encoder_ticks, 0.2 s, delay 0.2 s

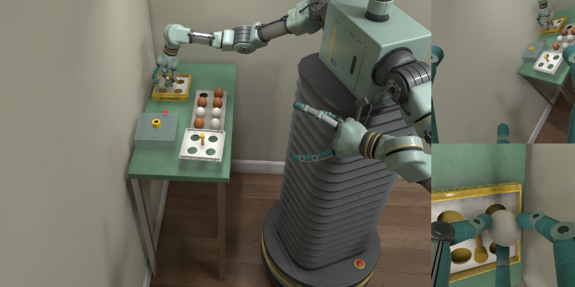R joints 37 39 3 53 60 -95 61, 552 -595 78, 29 -8 -95, 52 -82 23, 34, tips 0 -24 146, 22 13 147, -22 12 147. L joints -6 64 36 136 -79 63 -138, 367 248 483, 51 -83 -21, -86 -48 -17, 142, tips 0 82 147, 71 -41 147, -71 -41 147. Torso joints 482. Base. Camera 836 913 1217, -23 -67 -71, -94 34 -1
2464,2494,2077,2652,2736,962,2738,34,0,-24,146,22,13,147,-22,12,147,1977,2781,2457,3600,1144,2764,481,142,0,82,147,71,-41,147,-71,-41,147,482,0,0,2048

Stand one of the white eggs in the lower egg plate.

2459,2491,2075,2644,2728,983,2727,19,0,-15,143,10,7,142,-9,7,142,1977,2781,2456,3599,1144,2764,480,142,0,82,147,71,-41,147,-71,-41,147,482,0,0,2048
